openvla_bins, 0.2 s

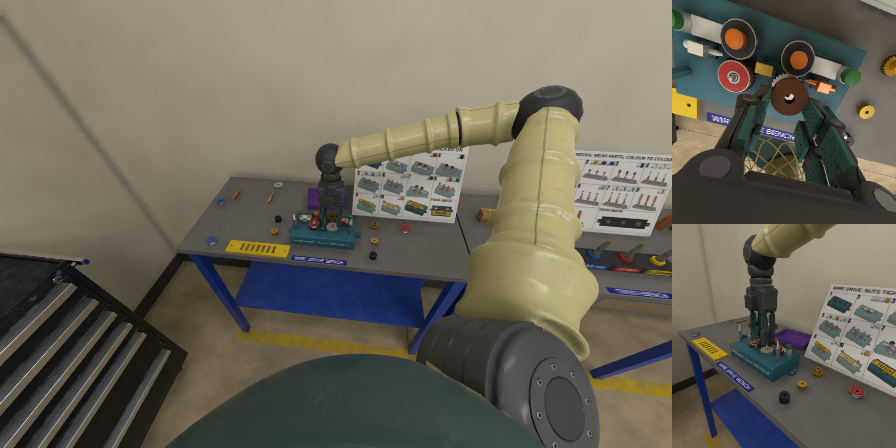R -15 -20 847, 0 71 70, 99 9 -9, 38. Base. Head -35 45. Camera 702, 0 -71 -71

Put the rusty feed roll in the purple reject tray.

129 108 138 128 125 126 67 128 128 128 128 128
